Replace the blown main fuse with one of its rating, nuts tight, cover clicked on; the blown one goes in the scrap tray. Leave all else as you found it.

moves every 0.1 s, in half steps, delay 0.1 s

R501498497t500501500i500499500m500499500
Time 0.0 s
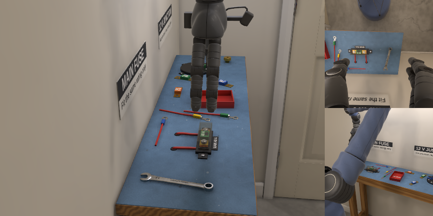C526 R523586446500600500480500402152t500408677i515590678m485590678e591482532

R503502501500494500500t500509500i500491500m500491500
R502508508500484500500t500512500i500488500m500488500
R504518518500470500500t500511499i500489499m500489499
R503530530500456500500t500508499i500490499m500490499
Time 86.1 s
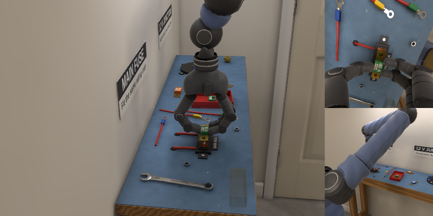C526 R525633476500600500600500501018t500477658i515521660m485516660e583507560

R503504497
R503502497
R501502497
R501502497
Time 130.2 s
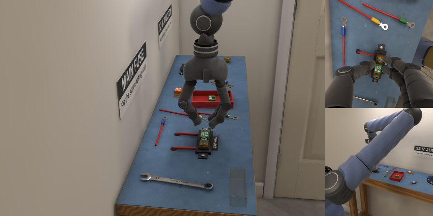C526 R525626482500600500600500492017t500480676i515520678m485519678e586508567

R493502439500530500500e470510457
R495502445500528500500
R495500458500520500500
R497502470500514500500
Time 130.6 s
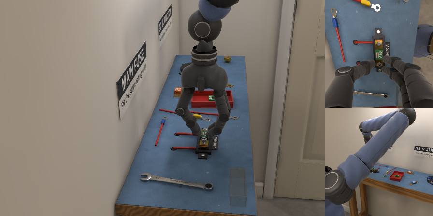C526 R523627470500600500596500472017t500480676i515520678m485519678e581509558

R498502482500508500500
R501502489500504500500
hold
hold
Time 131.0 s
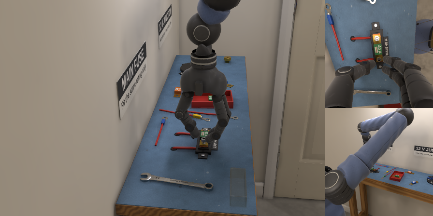C526 R522628467500600500594500467017t500480676i515520678m485519678e578511555

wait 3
R501506497
R501516497
R501518497
R498514501501502502500
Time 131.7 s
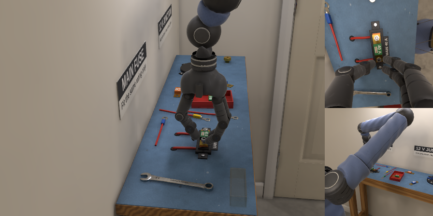C526 R522630467500600500594500467017t500480676i515520678m485519678e577512555

R487510511
R475506514500500500500
R477500488
R490502463i500493498e485502467
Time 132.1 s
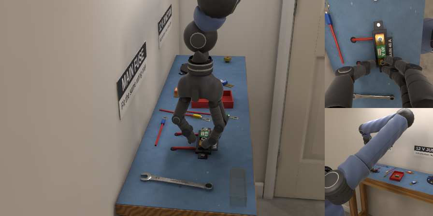C526 R520632469500600500594500466020t500480676i515526680m485519678e576514555

R525500465i500488497e496496487
R557498488i500487497e510496518
R553498521e520500542
R524498543i500499500
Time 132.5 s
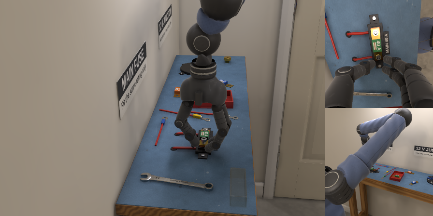C526 R524632464500600500594500466017t500480676i515519678m485519678e576513553

R478502536i500503501
R448498508t500509498
R452498473
R477498453t500501500
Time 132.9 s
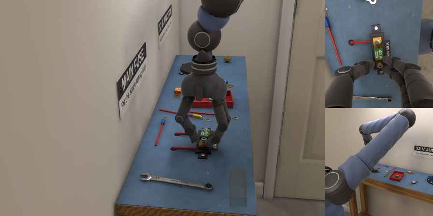C526 R521632470500600500594500467022t500479676i515524679m485523679e577514557

R522500464t500499500i500491497e493498483
R557500488i500489497m500499500e510494518
R553498523e520498542
R522496543i500499500e520502544
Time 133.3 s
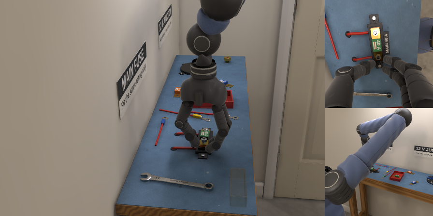C526 R524632464500600500594500466018t500479676i515519678m485520678e576513553

R479502538i500501501
R446500509t500509498i500502501
R450498474t500505499
R476498451t500501500
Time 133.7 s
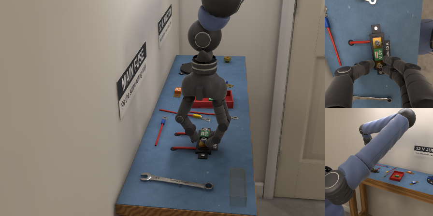C526 R521632470500600500594500467023t500478677i515524679m485523679e577514557

R521500462i500490497
R557500488i500489497e510496518
R552498524e522494541
R522494543i500499500
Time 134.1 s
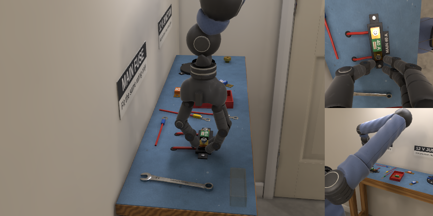C526 R524633464500600500594500466017t500479676i515519678m485520678e576514554

R478502536i500502501
R448500508t500509498
R452500473
R477498453t500501500
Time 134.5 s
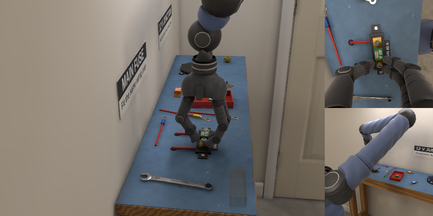C526 R521632470500600500594500467022t500479677i515524679m485523679e577514557

R522500464t500499500i500491498e495498483
R555500489i500489497e512494517
R552498524
R522496541i500499500
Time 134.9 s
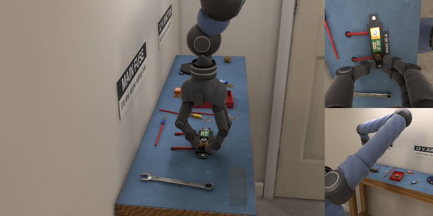C526 R524633464500600500594500466018t500479677i515519678m485520678e576513553

R477502534t500504499i500502501
R446500507t500509498
R452500473
R479498452t500501500e478502457
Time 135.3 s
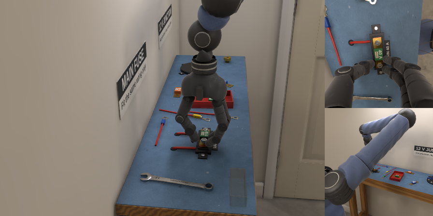C526 R521632470500600500594500467022t500478677i515524679m485523679e577514557

R522498464t500499500i500490497e495496483
R555498489i500488497e510496518
R552498524i500494498e520500542
R520496544i500499500
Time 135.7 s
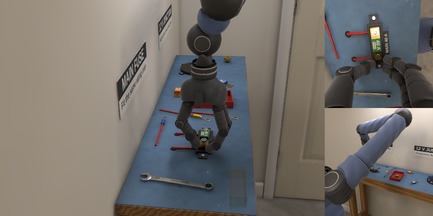C526 R524633464500600500594500466018t500479677i515519678m485520678e576513554

R477502534i500502501
R446500507t500509498
R452500473t500505499
R479498452t500501500
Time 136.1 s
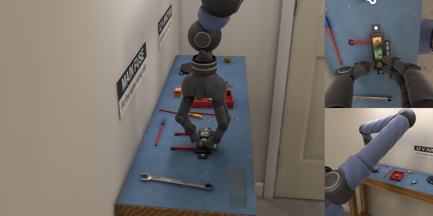C526 R521632470500600500594500467023t500478677i515524680m485523679e577514557

R522498464i500490497e493498483
R556498491t500499500i500488496e512494517
R552498524i500494498e522496541
R522496541i500499500
